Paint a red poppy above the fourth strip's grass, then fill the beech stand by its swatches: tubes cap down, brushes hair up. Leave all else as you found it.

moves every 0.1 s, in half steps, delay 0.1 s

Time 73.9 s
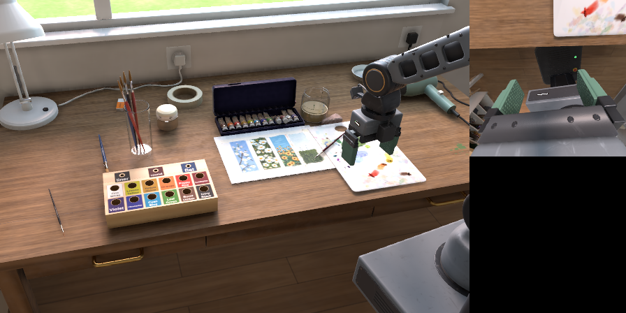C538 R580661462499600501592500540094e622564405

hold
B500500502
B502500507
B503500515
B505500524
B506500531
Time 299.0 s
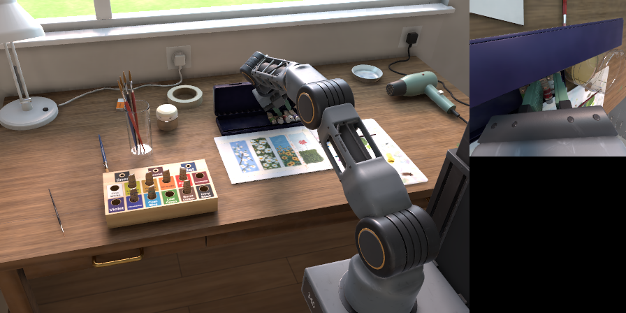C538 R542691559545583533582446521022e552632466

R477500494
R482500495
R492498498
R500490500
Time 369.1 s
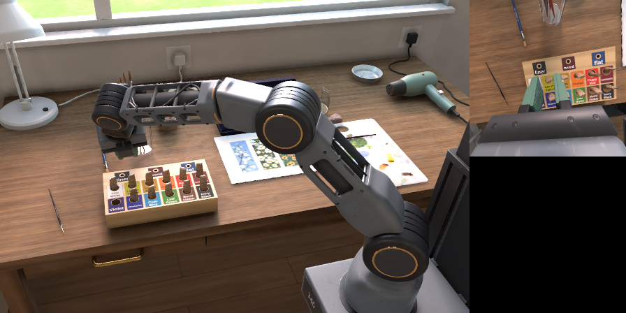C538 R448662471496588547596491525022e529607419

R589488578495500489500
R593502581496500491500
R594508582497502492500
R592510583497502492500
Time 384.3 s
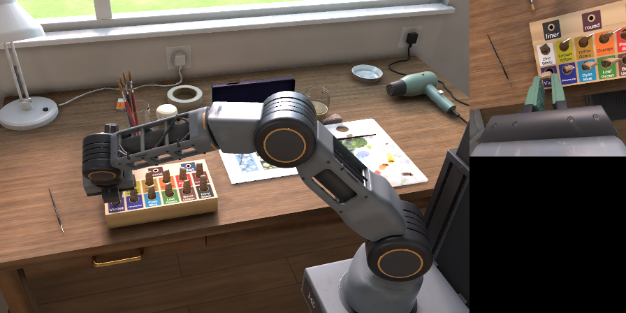C538 R439676446488585551597500524015e525609408

R500510514
R498510508
R499510503
R501514497
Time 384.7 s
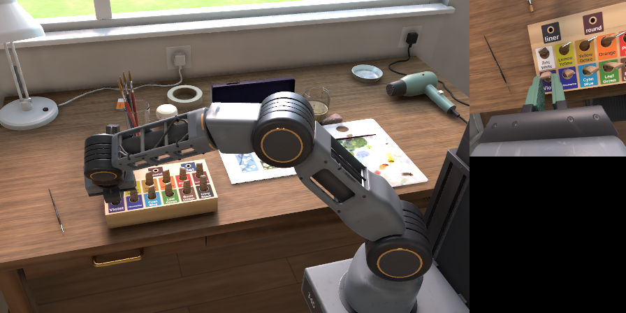C538 R439679448488585551597500524015e524610409

R501520497
R501522497
R500524500500500500500
R501526502
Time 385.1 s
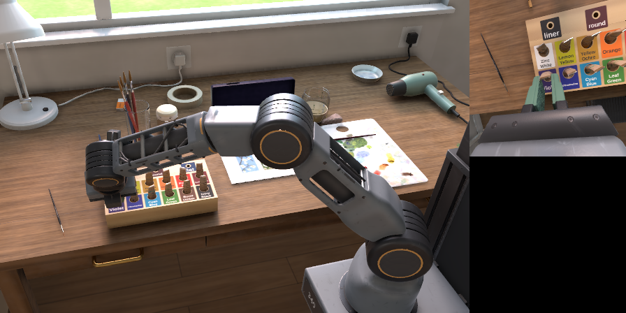C538 R439683447487585551597500524015e523611409

R502520499
R500514500
hold
hold
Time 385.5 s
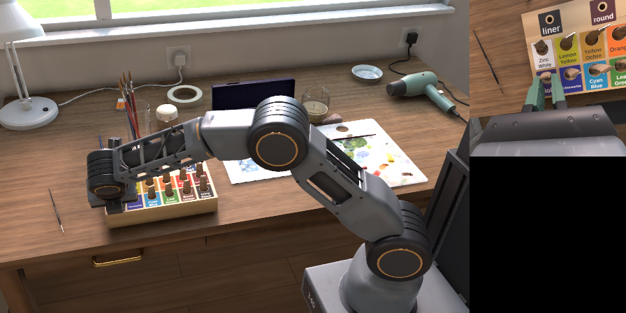C538 R439686447487585551597500524015e522612409

R500498500
hold
hold
R500500500500500500510
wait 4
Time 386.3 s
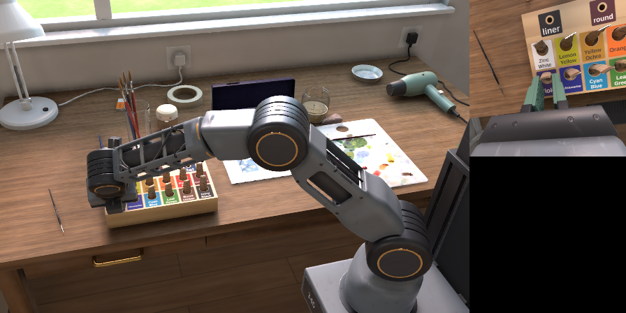C538 R439686447487585551597500524026e522612409

hold
R500494500
R500482500
R500462500
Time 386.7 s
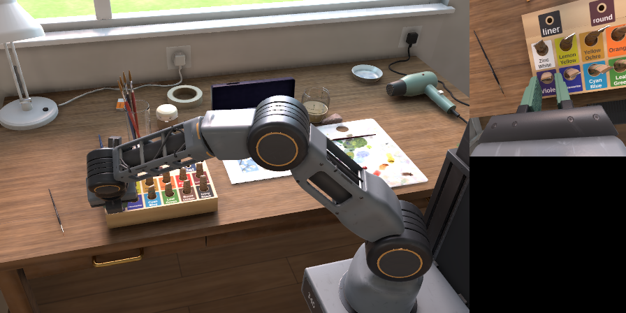C538 R439684447487585551597500524025e523611409

R500442500
R500432500
R500434500
R500452500
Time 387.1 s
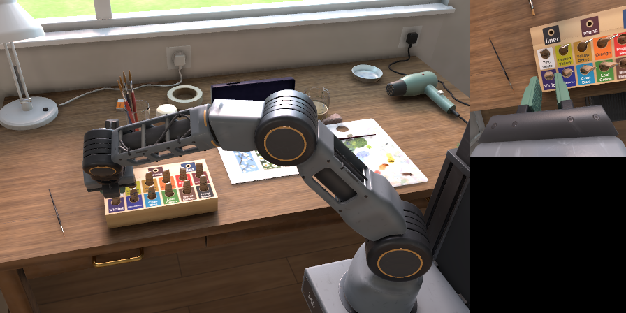C538 R439671447487585551597500524025e526608409

R500476500
hold
hold
B501500499
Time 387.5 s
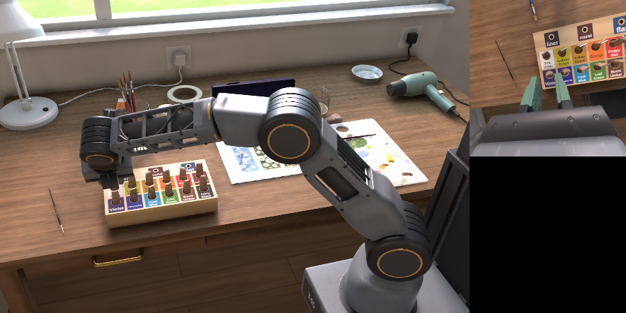C538 R439668447487585551597500524025e527607409

B506500490
B515500474
R499502503 B525499455
B532498442
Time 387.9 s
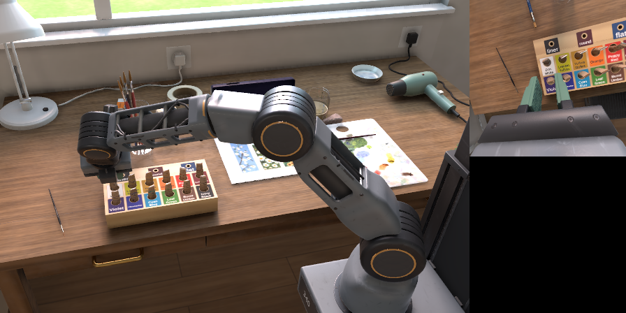C538 R437668457491585552598500518025e522607412

R499500503 B536498437
B537498438
R498500501 B534498443
B526499454
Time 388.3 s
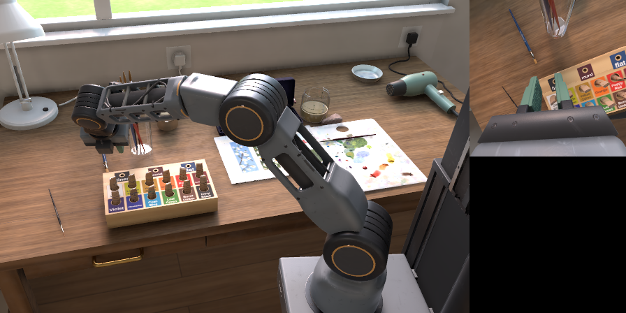C538 R434668482501585553600500499025e510607423

B517499472
R501498497
R500498496
hold
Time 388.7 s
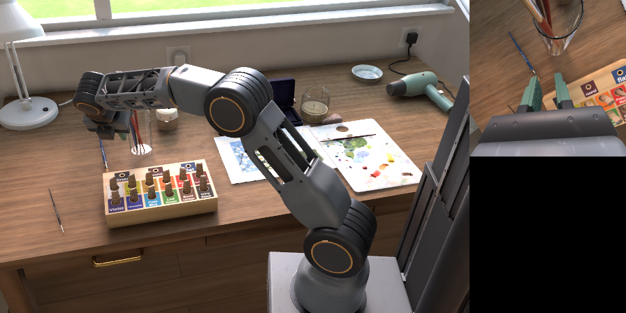C538 R434668489503585553600500494025e506607426

hold
hold
hold
R498500497496490500497 B500500500
R496500493490476499500
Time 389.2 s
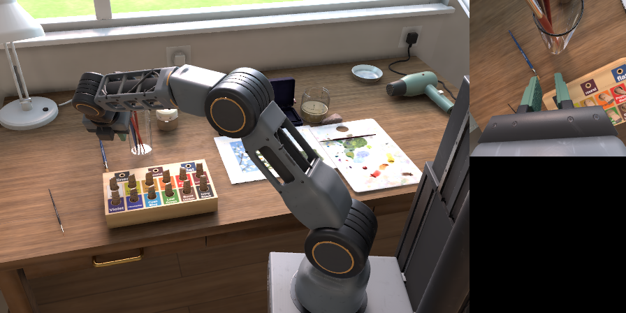C538 R434668489503585552600500495025e507607426

R493500490483458499500
R491500487479444497500
R492498484475436495500
R493498485476434492500
